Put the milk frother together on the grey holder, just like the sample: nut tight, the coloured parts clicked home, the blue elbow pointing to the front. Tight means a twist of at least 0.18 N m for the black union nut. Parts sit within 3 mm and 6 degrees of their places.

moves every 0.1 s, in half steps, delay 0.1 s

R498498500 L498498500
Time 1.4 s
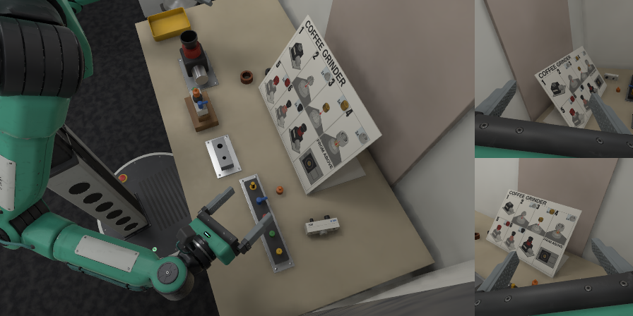C563 R495673307570508571568464437110e369670301 L480655462583507444446536424110e346679492

B495498500
B484494500
B472490500
B468489500
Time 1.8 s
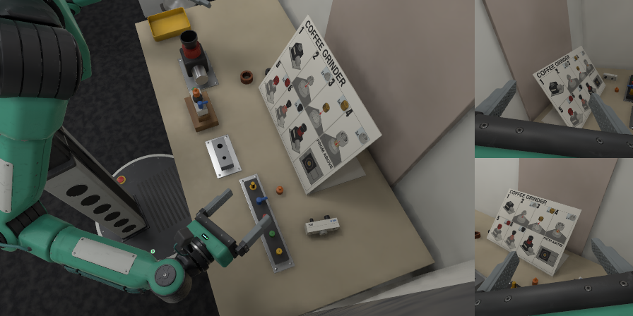C563 R493673305570508571568464437110e367670298 L478656460583507444446536424110e344679490

B474492500
hold
hold
hold
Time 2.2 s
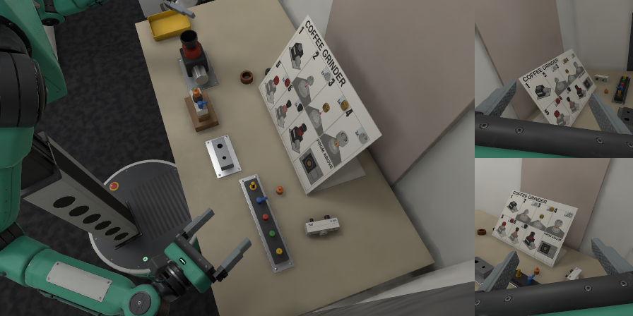C563 R484673295570507571568464436110e360670290 L469654450583507444446537425110e336679481

hold
hold
hold
hold
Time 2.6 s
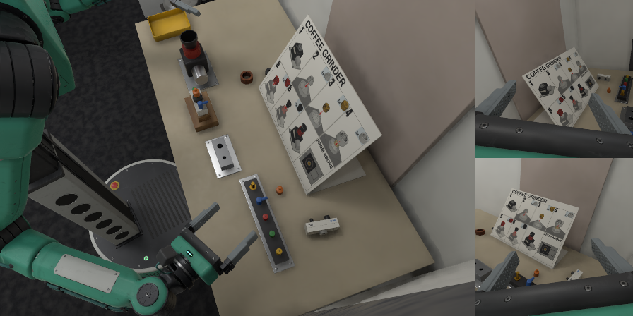C563 R486673298570508571568464437110e360670291 L471655453583507444446536424110e337679482

R500500500 L500500500
hold
hold
R508506502496498502500
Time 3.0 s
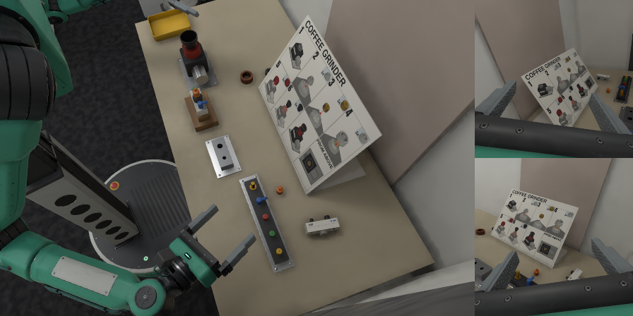C563 R486673297570508571568464437110e360670290 L471655452583507444446536424110e337679482

R522514504490494506500
R544524509482488512500
R566536515474484519500
R584546518466480523500
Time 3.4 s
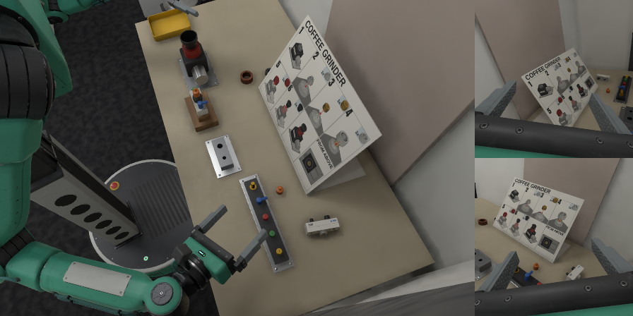C563 R493677299564519574575463445110e366670284 L471655452583507444446536424110e337679482

R596550520463476527500
R598552520461474529500
R596556518461472529500
R592562518463470527500
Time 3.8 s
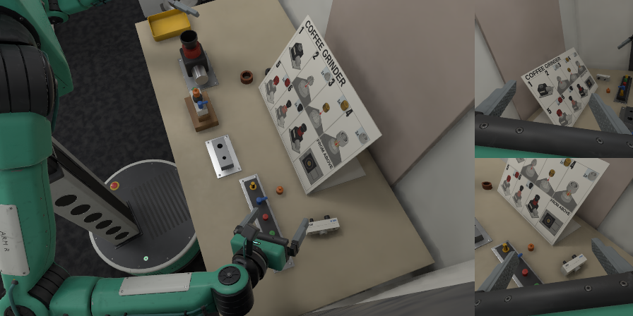C563 R517691304539554574591469474110e403662258 L471655452583507444446536424110e337679482

R588564518463472527500
R578568514465472527500
R568572511467472527500
R556572509468474523500
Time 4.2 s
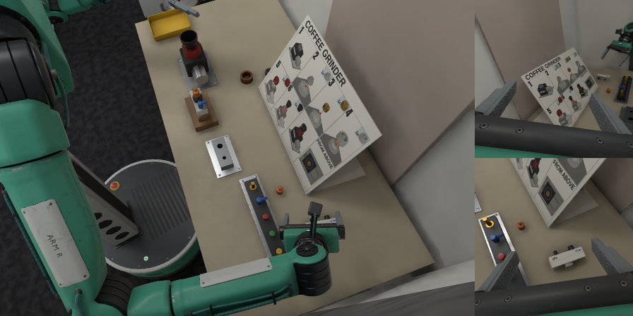C563 R534704307514575565599483498110e430656254 L471655452583507444446536424110e337679482

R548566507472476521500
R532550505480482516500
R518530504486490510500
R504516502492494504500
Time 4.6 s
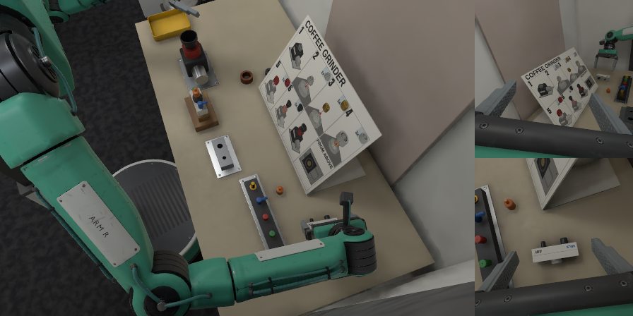C563 R543718308493585551599499515110e455653264 L472655452583507444446536424110e336679482

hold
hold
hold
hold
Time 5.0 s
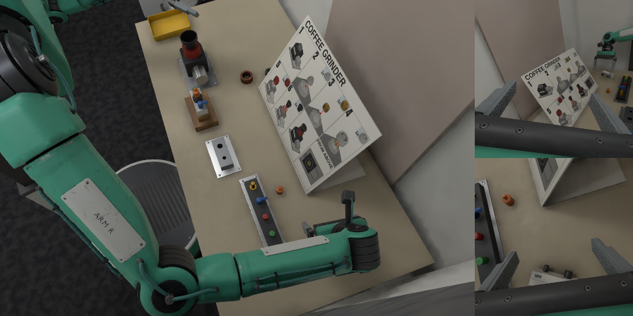C563 R544719308491587549599500517110e458653267 L471655452583507444446536424110e336679482

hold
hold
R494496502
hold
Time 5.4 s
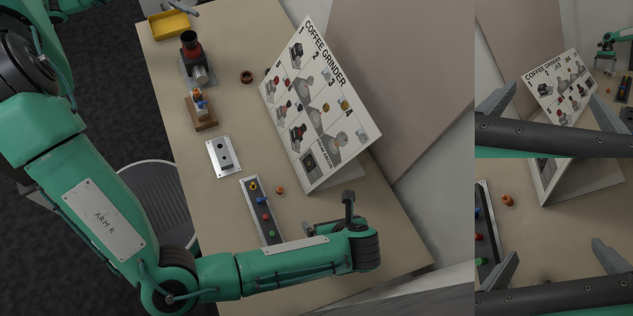C563 R544719308491587549599500517110e458653267 L471655452583507444446536424110e336679482

hold
hold
R498496494494506500500
R498496484488510502500
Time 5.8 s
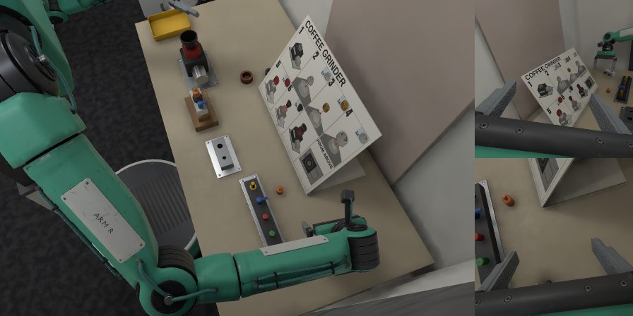C563 R543719308492587548599501515110e458653266 L471655452583507444446536424110e337679482

R497496470478518504500
R499498458468526507500
R501502446460536505500
R501506438454542503500
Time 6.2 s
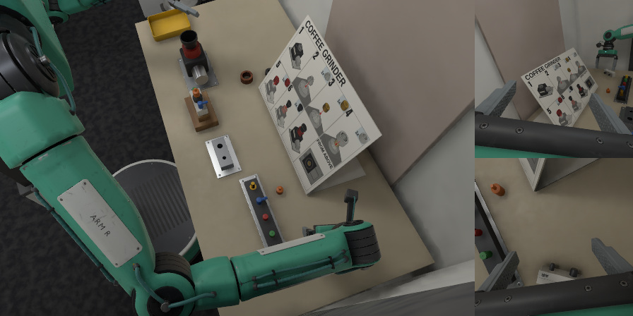C563 R544719301495594533600506500110e458650263 L471655452583507444446536424110e337679482

R501508442458540501500
R501506452464534499500
R499506466474524499500
R498504480484514498500
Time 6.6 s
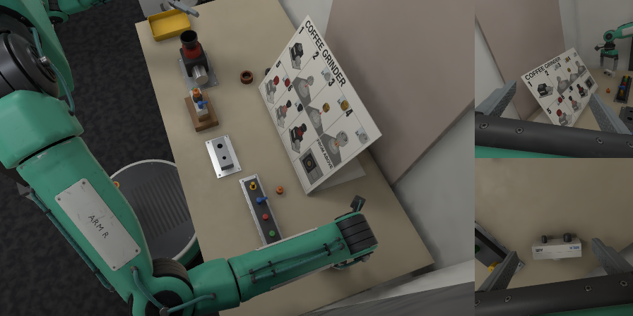C563 R544721289499600505596502471110e458646260 L471655452583507444446536424110e336679482

R498500492
R498498498498502498500
hold
R496496500500500500500
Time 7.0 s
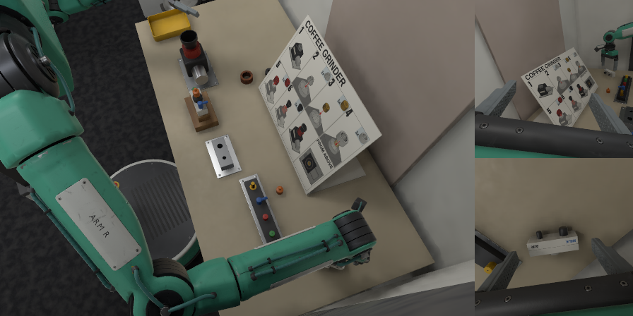C563 R545722287500600500594499466110e458646260 L471655452583507444446536424110e337679482

R496498500
R496506500
R494516498
R492530496498502502500
R490542494
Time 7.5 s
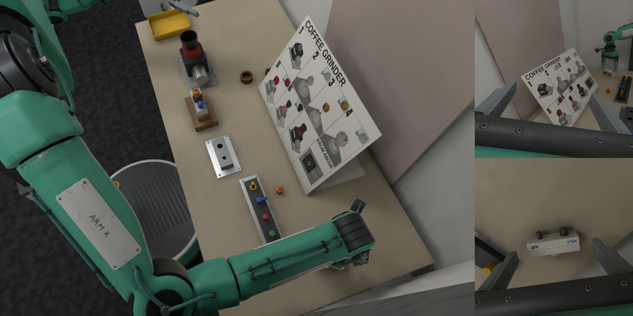C563 R544724287500600500594500467110e457647260 L471655452583507444446536424110e337679482

R494544496
R494538496
R496526500
R498514500
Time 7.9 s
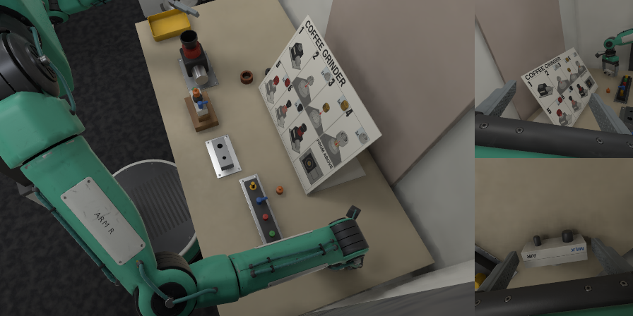C563 R543733286499600499594501466110e457651264 L471655452583507444446536424110e336679482

hold
hold
hold
hold
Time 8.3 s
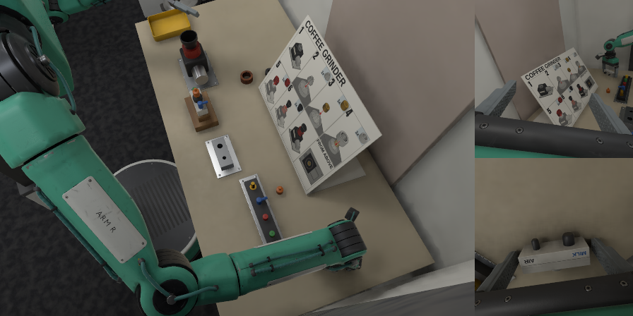C563 R543735286499600499594500466110e458652265 L471655452583507444446536424110e336679482

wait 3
R496496500500500500460
R496496500500500500460
R498496500500500500460
R498498500500500500460
R498498502500500500490
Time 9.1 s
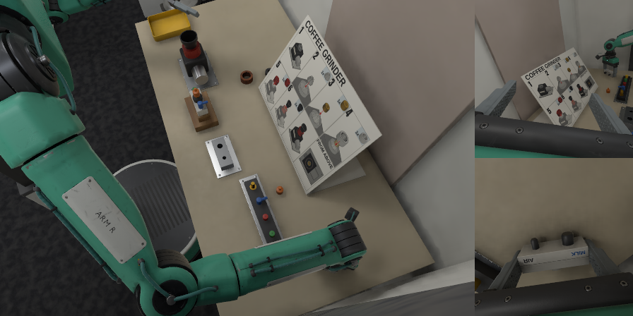C563 R543735285499600499594501466088e457652265 L471655452583507444446536424110e337679482

R496498502500500500490
R496498502500500500490
R498498500
hold
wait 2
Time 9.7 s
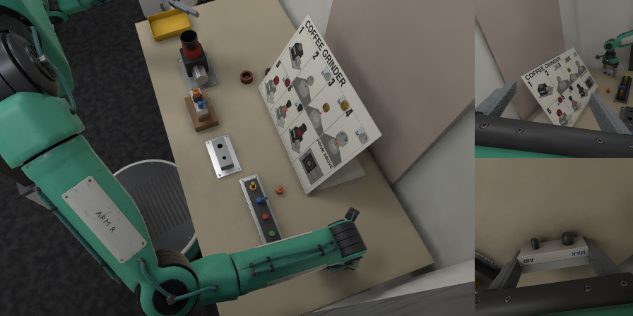C563 R543735286499600499594501466088e458652265 L471655452583507444446536424110e337679482

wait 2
R496492500
R496484502
R494474506
R490468516
R485466534
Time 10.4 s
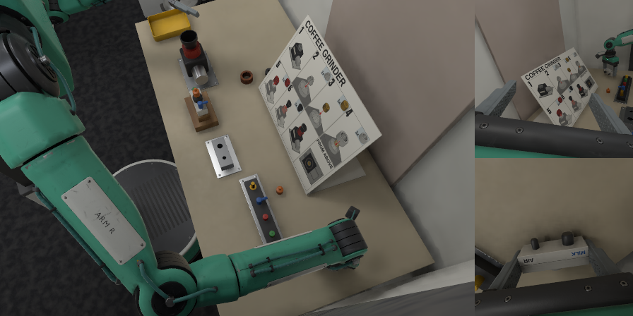C563 R543733286499600499594501466088e457651264 L471655452583507444446536424110e337679482

R477468551
R471482565502498500500e494504500
R469500569e494512508
R473512559502498500500
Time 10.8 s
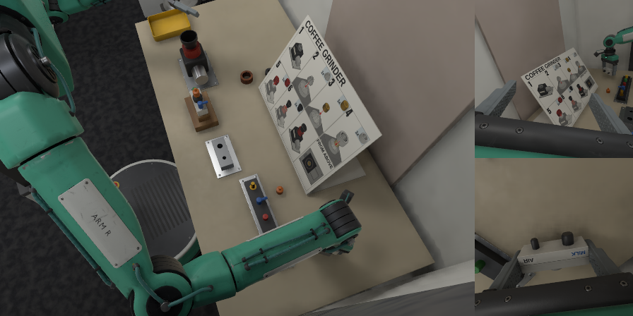C563 R539727296499600499594500466088e456650262 L471655452583507444446536424110e336679482

R481516542502498500500
R489514524
R492508510
R496502502
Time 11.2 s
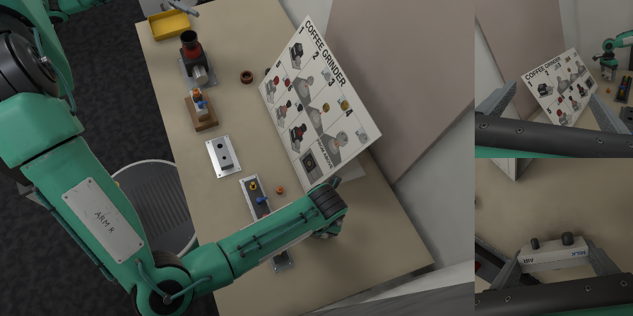C563 R535731306499600500595501467088e455654265 L471655452583507444446536424110e337679482

hold
R498498502
hold
hold
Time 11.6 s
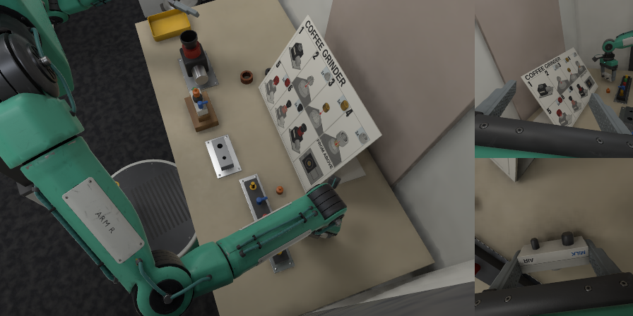C563 R535732306499600500595501467088e455654265 L471655452583507444446536424110e337679482

hold
R496498500
R496502500500500498500
R498504500
R498506500
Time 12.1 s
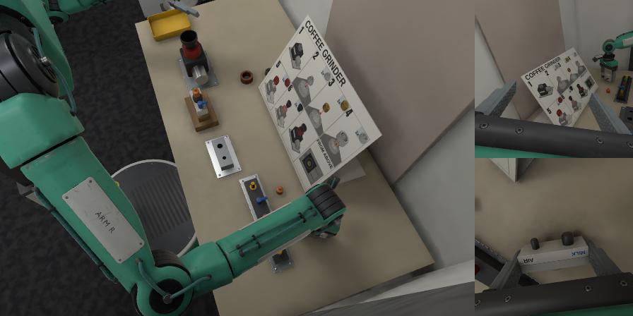C563 R535732306500600500595500467088e454655265 L471655452583507444446536424110e337679482

R498508500
R498508500
R498508500502500498500
R498508500
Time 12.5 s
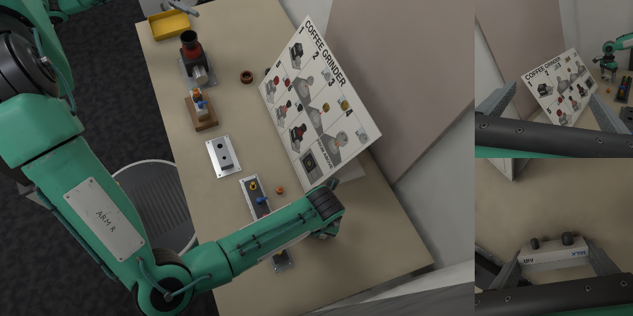C563 R535735306500600501595500467088e454655266 L471655452583507444446536424110e337679482

R496506500
R496496500
hold
hold
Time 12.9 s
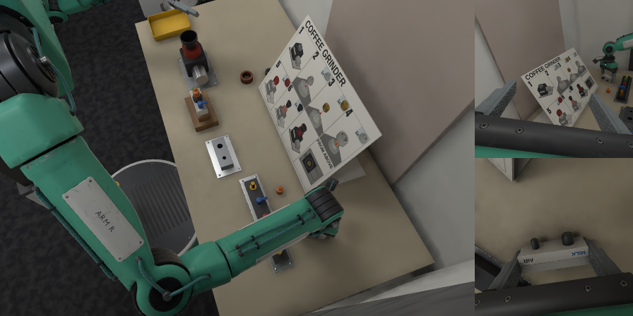C563 R535735306500600501595500467088e454656266 L471655452583507444446536424110e337679482

hold
hold
hold
R498498500500500500522
hold
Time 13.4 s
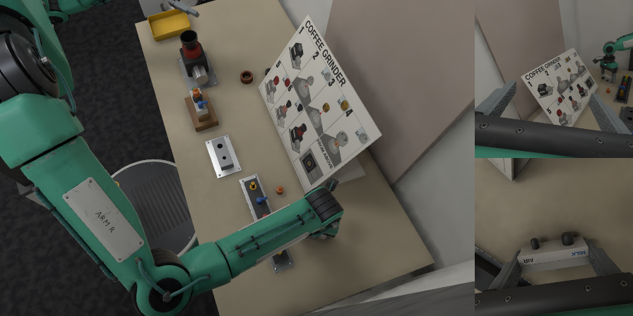C563 R535735306500600501595500467091e454656266 L471655452583507444446536424110e337679482

hold
hold
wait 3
R498496500506500498500
R496492500516500494500
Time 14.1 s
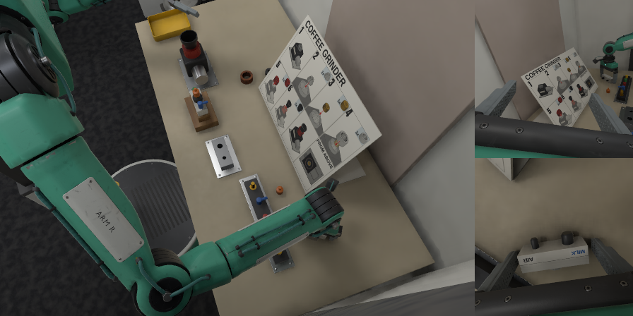C563 R535735306501600503595500467110e453656266 L471655452583507444446536424110e337679482

R496490500528500489500
R496490500536500487500
R496492500542500485500
R498496502544500485500
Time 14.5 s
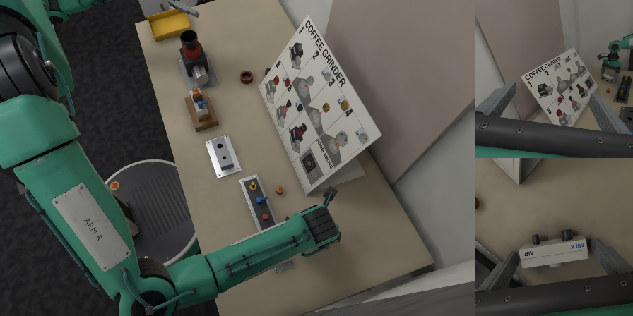C563 R534734306510596528595500468110e445656261 L471655452583507444446536424110e336679482

R498498500542500485500
R498500500536500485500
R498502500526500489500
R498502502516500494500
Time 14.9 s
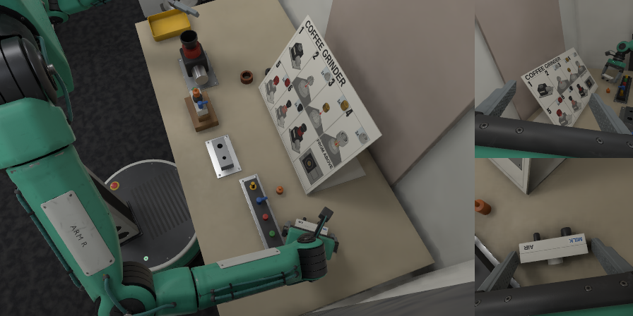C563 R535734305518585550595499467110e438659261 L471655452583507444446536424110e337679482

hold
R496498500502500500500
hold
hold
